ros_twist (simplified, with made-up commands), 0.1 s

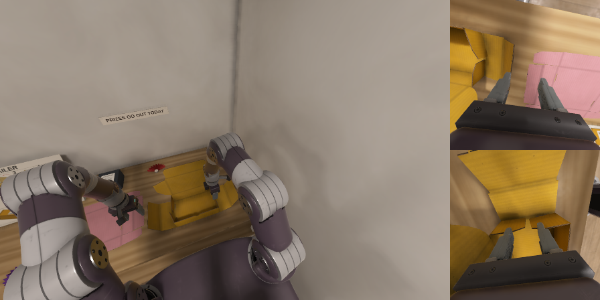R 446 -117 84, 1 0 -100, -100 -1 -1, 50. L 433 272 148, 0 -4 -100, 0 100 -4, 58. Base. Camera 19 -27 863, 66 -25 -71, -35 -94 0

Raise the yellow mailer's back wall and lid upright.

right_twist: {linear: {x: 0.000, y: 0.000, z: 0.000}, angular: {x: 0.00, y: 0.00, z: 0.00}}
right_gripper: {position: 0.050}
left_twist: {linear: {x: 0.001, y: 0.076, z: -0.216}, angular: {x: -0.16, y: 0.02, z: -0.01}}
left_gripper: {position: 0.058}
cmd_vel: {linear: {x: 0.000, y: 0.000}, angular: {z: 0.00}}
